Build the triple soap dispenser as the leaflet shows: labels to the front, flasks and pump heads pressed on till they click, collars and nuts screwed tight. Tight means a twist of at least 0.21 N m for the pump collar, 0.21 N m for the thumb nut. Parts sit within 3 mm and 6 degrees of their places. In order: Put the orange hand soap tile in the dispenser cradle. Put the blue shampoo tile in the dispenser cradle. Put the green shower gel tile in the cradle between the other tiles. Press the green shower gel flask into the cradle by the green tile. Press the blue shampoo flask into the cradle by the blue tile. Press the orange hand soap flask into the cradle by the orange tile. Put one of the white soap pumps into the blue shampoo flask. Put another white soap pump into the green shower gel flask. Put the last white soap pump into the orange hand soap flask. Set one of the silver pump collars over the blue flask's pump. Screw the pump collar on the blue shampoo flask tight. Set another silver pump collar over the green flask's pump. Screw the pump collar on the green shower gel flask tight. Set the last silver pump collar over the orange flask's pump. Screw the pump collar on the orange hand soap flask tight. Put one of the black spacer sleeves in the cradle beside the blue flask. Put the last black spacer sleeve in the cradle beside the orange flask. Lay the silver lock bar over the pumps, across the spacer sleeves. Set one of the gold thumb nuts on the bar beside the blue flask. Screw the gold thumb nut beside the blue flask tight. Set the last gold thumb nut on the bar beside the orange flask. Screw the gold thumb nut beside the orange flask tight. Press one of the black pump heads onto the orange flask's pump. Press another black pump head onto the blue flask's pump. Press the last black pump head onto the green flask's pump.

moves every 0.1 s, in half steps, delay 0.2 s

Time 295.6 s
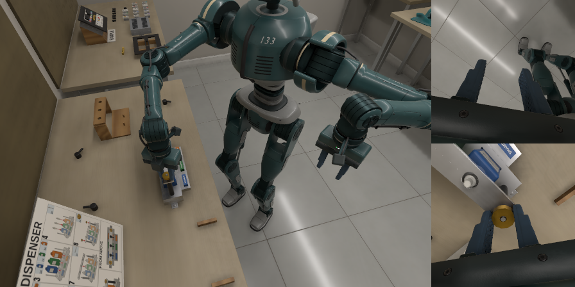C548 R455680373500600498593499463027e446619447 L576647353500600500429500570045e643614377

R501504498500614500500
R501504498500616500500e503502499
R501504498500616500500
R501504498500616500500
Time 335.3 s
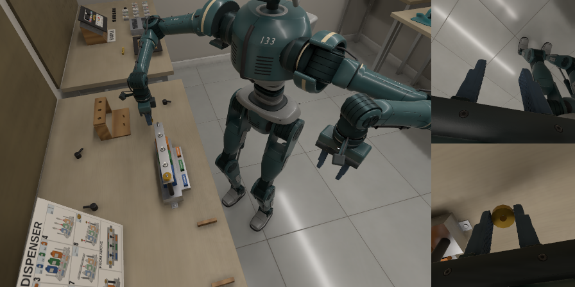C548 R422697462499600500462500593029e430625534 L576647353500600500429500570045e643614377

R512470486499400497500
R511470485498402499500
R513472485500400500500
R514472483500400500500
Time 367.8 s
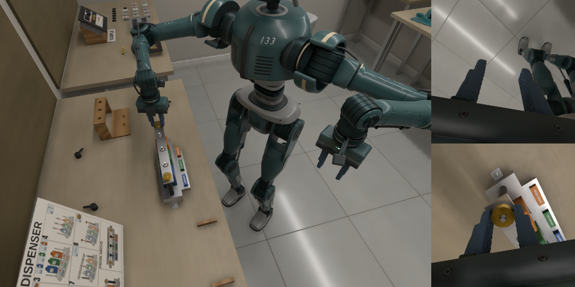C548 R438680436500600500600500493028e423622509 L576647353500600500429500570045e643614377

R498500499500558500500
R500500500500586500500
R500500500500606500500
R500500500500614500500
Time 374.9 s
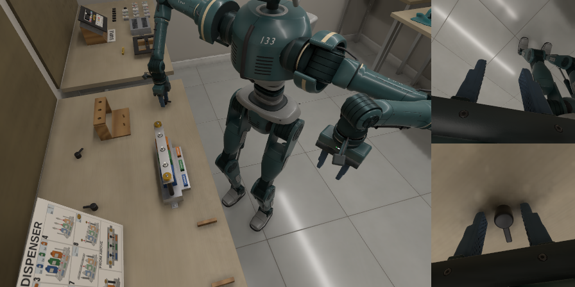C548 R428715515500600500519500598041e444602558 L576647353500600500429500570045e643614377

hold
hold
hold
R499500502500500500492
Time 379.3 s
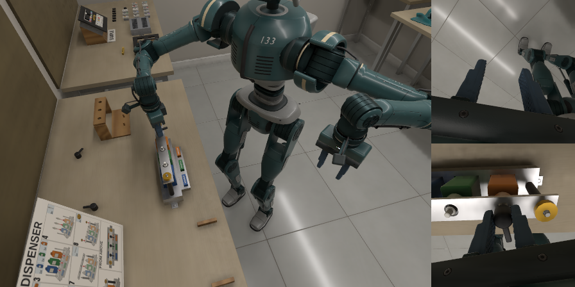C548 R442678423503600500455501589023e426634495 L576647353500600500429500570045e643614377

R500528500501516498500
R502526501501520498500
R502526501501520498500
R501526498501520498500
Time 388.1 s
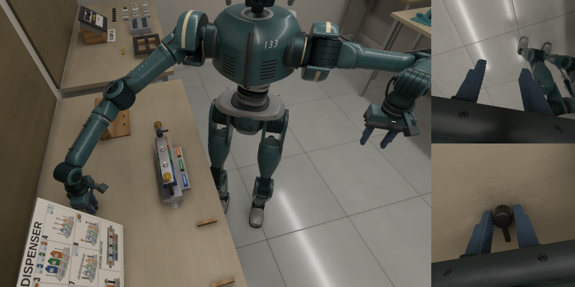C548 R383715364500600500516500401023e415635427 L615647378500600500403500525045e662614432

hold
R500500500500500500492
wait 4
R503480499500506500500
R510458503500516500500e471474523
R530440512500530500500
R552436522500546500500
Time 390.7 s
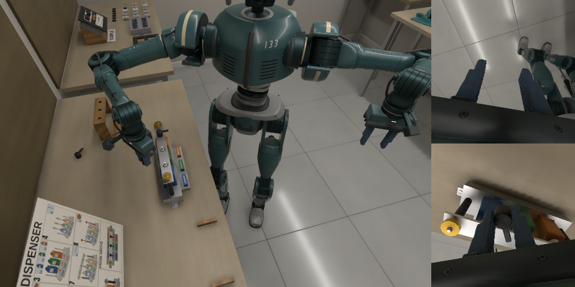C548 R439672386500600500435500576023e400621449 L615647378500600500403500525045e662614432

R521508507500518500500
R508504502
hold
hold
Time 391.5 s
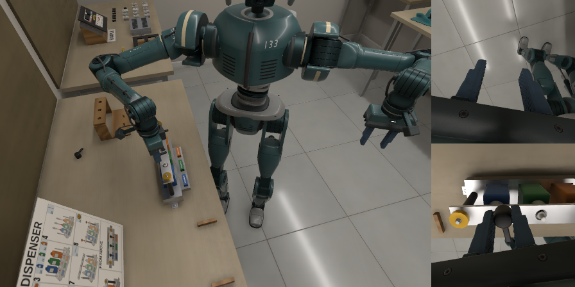C548 R447673388500600500453500589023e402624446 L615647378500600500403500525045e662614432

R513514498
R505516498
R501518498
R500520500
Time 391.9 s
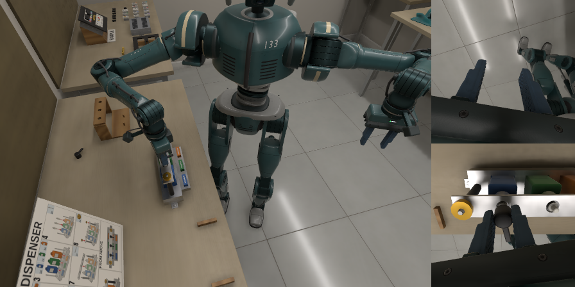C548 R452676387501600499453501588023e403626444 L615647378500600500403500525045e662614432

R500524500
R500528500501502498500
R500526500501510498500
R500524500501516498500
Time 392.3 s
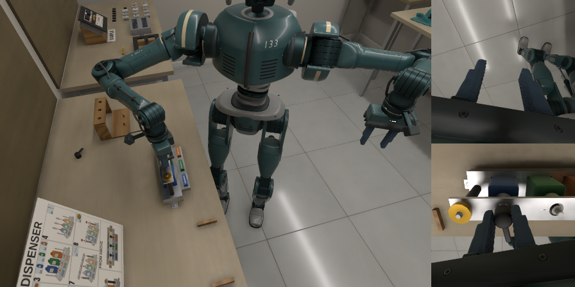C548 R452678386501600498453502588023e403626444 L615647378500600500403500525045e662614432

R500524500501520498500
R500520500500520500500
R500518500500520500500
R500518500503518499500e500500500
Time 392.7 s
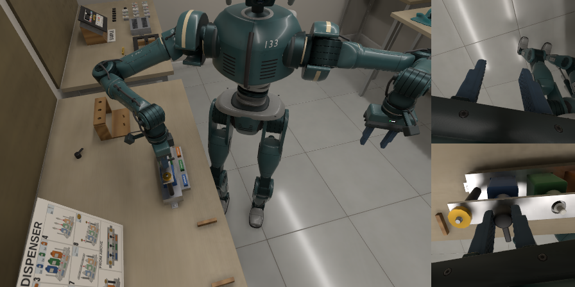C548 R452679386501600498464502593023e403627444 L615647378500600500403500525045e662614432

R500518500501512498500
R500518500500506500500
hold
hold
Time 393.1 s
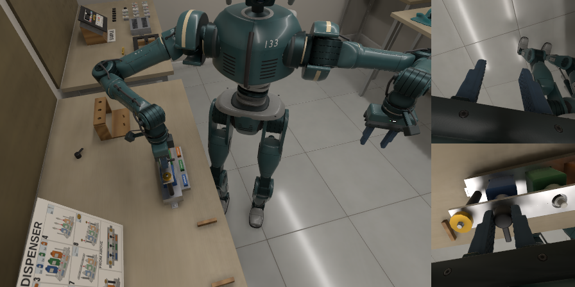C548 R452679386501600498473502596023e403626444 L615647378500600500403500525045e662614432

R500510500
R500504500501502498511
R500502500
hold
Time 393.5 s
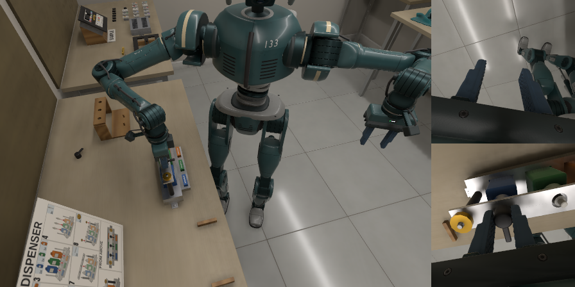C548 R452679386501600498473502596023e403626444 L615647378500600500403500525045e662614432

hold
hold
hold
R500480500
R497456501500498500500
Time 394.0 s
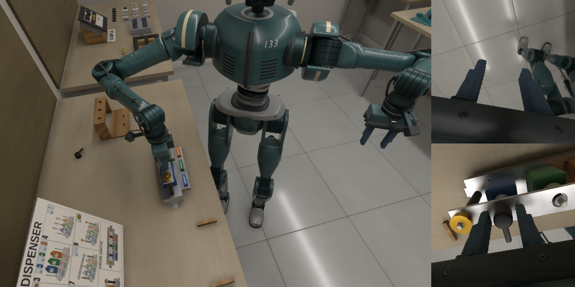C548 R452679386501600499474502596034e403627444 L615647378500600500403500525045e662614432

R483432506500492500500
R459422516502486501512
R423446530502474501500
R392484540500466500500
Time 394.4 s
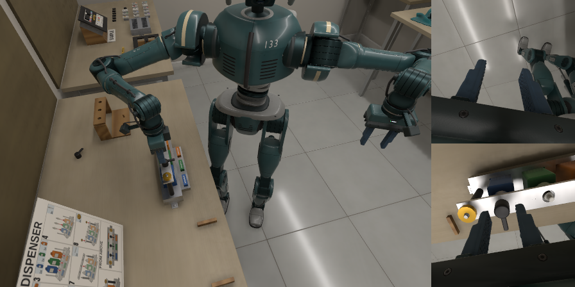C548 R447667388501600499469501595034e401621447 L615647378500600500403500525045e662614432

R380518545500466500500
R379534547500468500500
R382542546500470500500
R383546544500472500500
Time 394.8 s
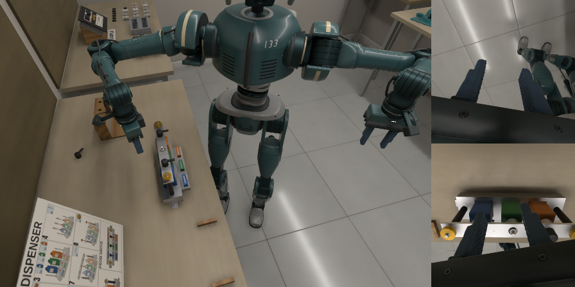C548 R423668397501600499447502585046e397615467 L615647378500600500403500525045e662614432

R383548544502472501500
R380548545502472501500
R383548544500472500500
R386546544499472502500
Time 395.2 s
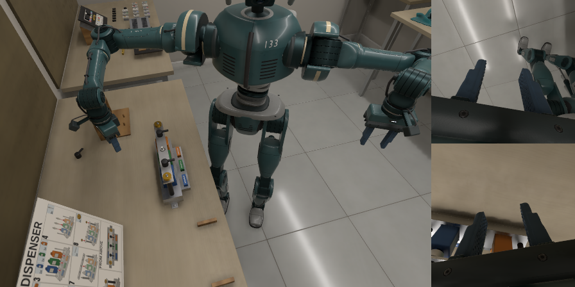C548 R398677406501600500430501572046e397610480 L615647378500600500403500525045e662614432

R383546544499472502500
R384546543500472500500
R385548541500470500500
R390552541499468502500
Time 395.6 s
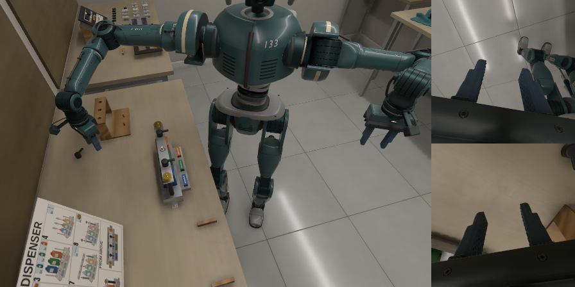C548 R372687416501600500417501556046e397609482 L615647378500600500403500525045e662614432

R398556539499470502500
R411556532499476502500
R438550520501484503500e499532456
R467540509502492501500
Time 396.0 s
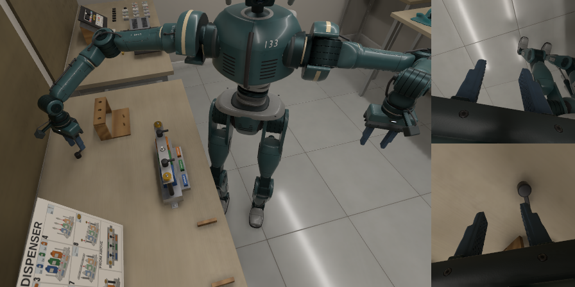C548 R349699425500600499408501538046e397616475 L615647378500600500403500525045e662614432

R488522500500496500500
hold
hold
hold
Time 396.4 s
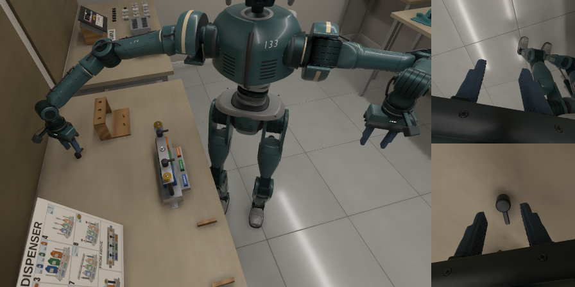C548 R345704426500600500406500534046e397620470 L615647378500600500403500525045e662614432

R500512500
R500526500
R503536499
R502538501
R502536501
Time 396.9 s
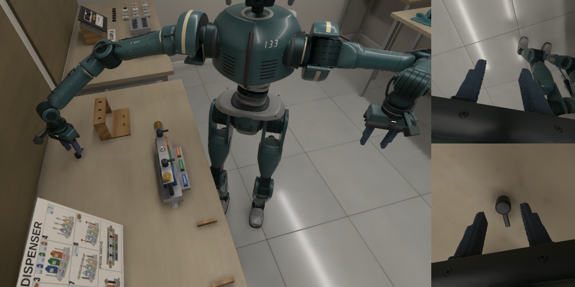C548 R345708426500600500406500534046e398622469 L615647378500600500403500525045e662614432

R500528500
R500516500
hold
hold
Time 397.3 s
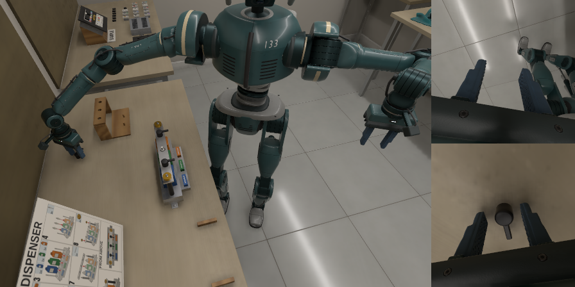C548 R345715426500600500406500535046e399626466 L615647378500600500403500525045e662614432

R500500500499500502470
hold
hold
hold
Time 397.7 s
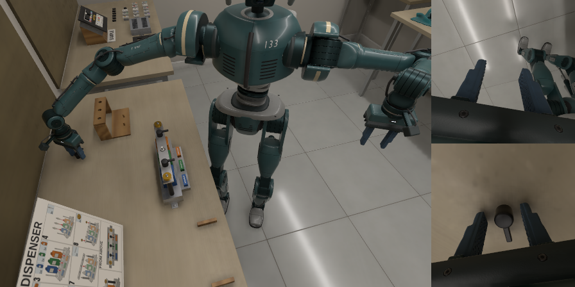C548 R345715426499600499406500534039e399625466 L615647378500600500403500525045e662614432

hold
hold
hold
R500500500500500500492
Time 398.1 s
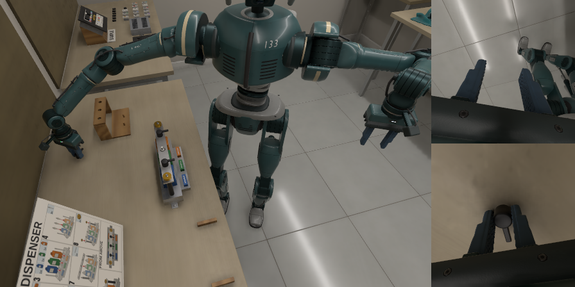C548 R345715426499600499406500534023e399625466 L615647378500600500403500525045e662614432

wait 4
R504480497501502498500
R514458496501504498500
R542440491502510501500
R574434487502516501500
R600436481500522500500
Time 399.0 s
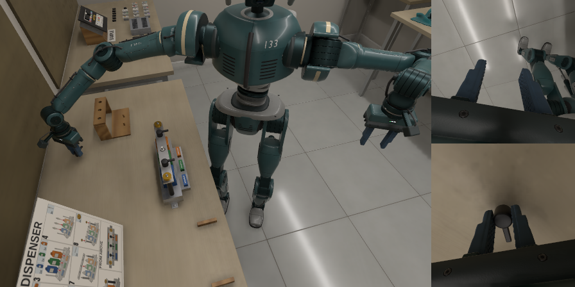C548 R349707425499600500407499538023e397619472 L615647378500600500403500525045e662614432

R615438475498528499500
R623444473501530498500
R626446472501528498500
R626448472500528500500
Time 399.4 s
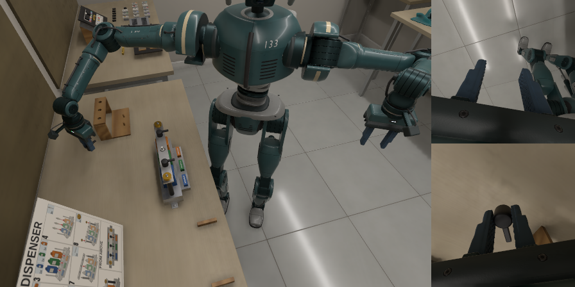C548 R373694420499600500416499555023e398609484 L615647378500600500403500525045e662614432

R626450472500526500500
R629450471501526498500
R626450472501526498500
R626450472501528498500
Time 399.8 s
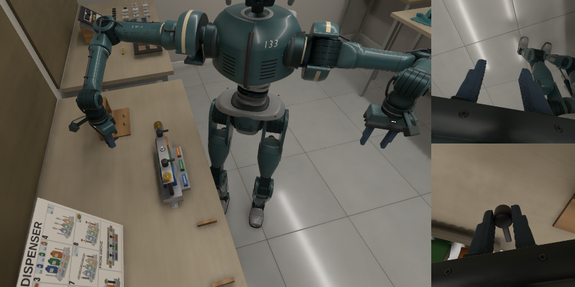C548 R400683415499600500428499570023e398606486 L615647378500600500403500525045e662614432

R624452471500530500500
R621460472500530500500
R613470474500528500500e496536426
R587490480500520500500e498524435
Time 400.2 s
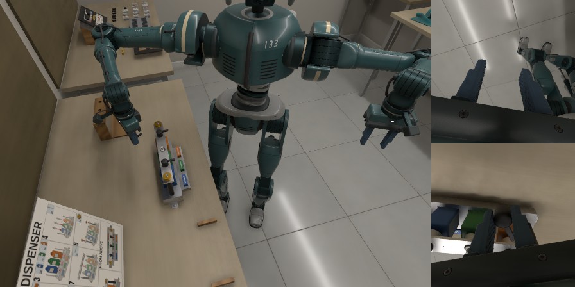C548 R427673409499600500445499583022e397612477 L615647378500600500403500525045e662614432

R555508488500510500500e499518456
R526512494499504497500e503512479
R507506499e503504495
R500502500e502502501
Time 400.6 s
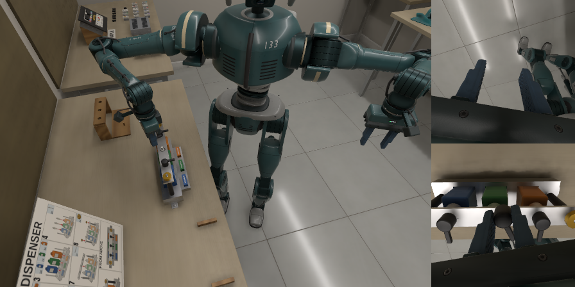C548 R441673406499600500453499588022e397617466 L615647378500600500403500525045e662614432

hold
hold
R512502495500512500500
R525506493499524497500
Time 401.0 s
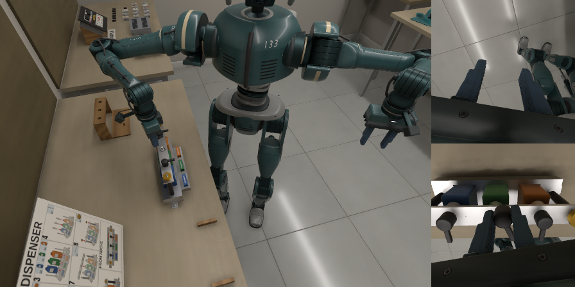C548 R441673406500600500453500588022e397617467 L615647378500600500403500525045e662614432

R529510493499526497500
R525510493499522497500
R515512497
R505516498500504500500
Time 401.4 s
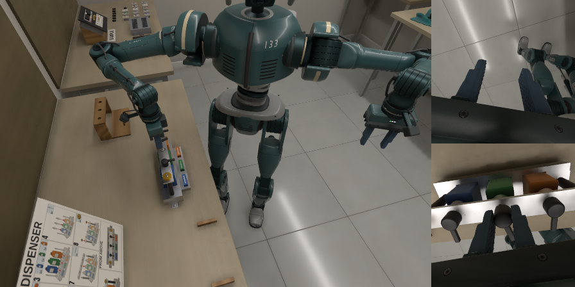C548 R446675405501600500469501595022e398620462 L615647378500600500403500525045e662614432

R500518500
R500520500
R500524500
R500528500500502500500
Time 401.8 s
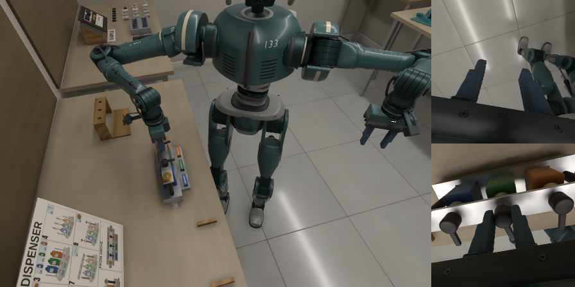C548 R447678405501600499471501596022e398621462 L615647378500600500403500525045e662614432

R500526500500508500500
R500522500501516498500
R500518500501520498500
R500518500501522498500
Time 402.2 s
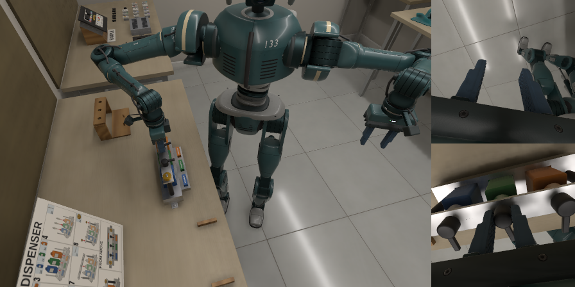C548 R447679405501600499476501597022e398622462 L615647378500600500403500525045e662614432

R500518500501520498500
R500518500501518498500
R500516500500512500500
hold
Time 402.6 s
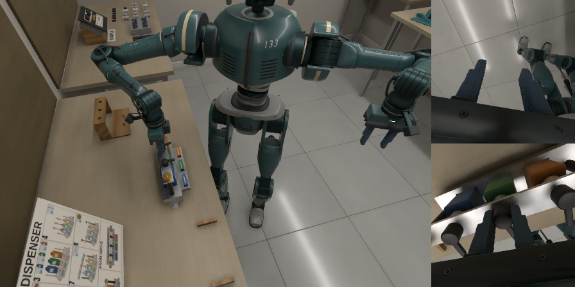C548 R447680405502600499490501599022e398622462 L615647378500600500403500525045e662614432

hold
R500508500501504498500
R500504500501508498500
R500502500500514500500
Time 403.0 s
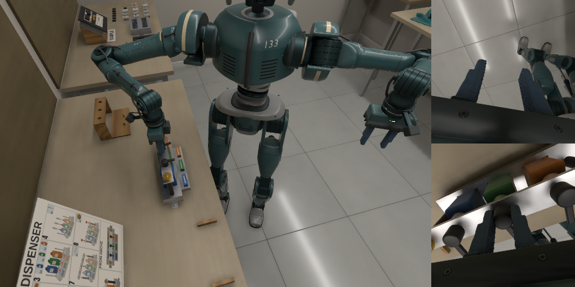C548 R447680405501600499493502600022e398622462 L615647378500600500403500525045e662614432

R500502500500520500500
R500502500500522500500
R500502500500518500500
R500502500500510500500
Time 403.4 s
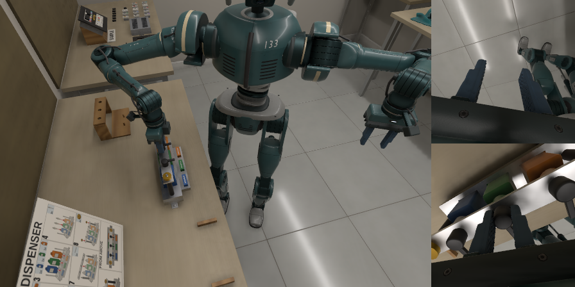C548 R447680405501600498505501600022e398622462 L615647378500600500403500525045e662614432

hold
R500502500500502500500
hold
hold
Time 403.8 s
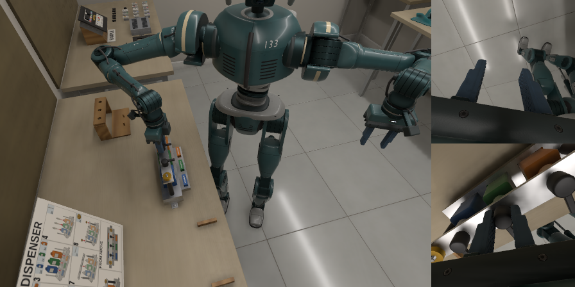C548 R447680405501600498510502599022e398622462 L615647378500600500403500525045e662614432

hold
R500502500500500500512
hold
hold
hold
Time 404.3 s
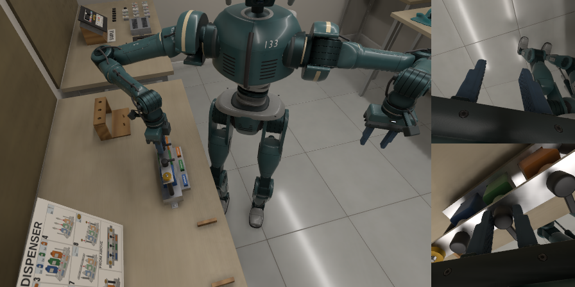C548 R447680405501600498510502599034e398622462 L615647378500600500403500525045e662614432

hold
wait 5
R500484500
R497464501
R482440499500494500500
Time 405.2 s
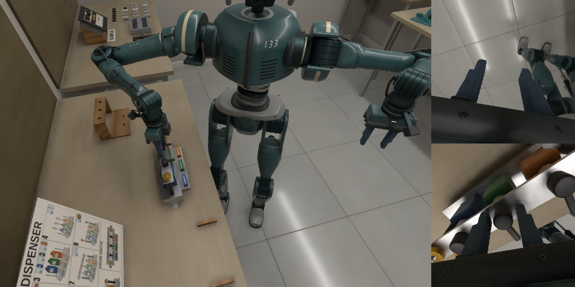C548 R447679405501600498510501599034e398622462 L615647378500600500403500525045e662614432

R462426502502482501500
R442426518502462501500
R427434539500442500500
R420438560500430500500
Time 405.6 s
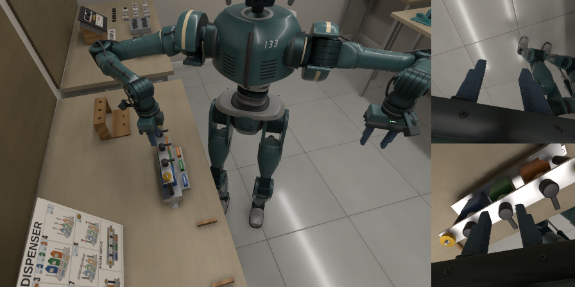C548 R439665406501600499496501600034e397615468 L615647378500600500403500525045e662614432

R420440572502424501500
R428446574502430501500
R443454569502442501500e531458596
R462468555502458501500e527478570
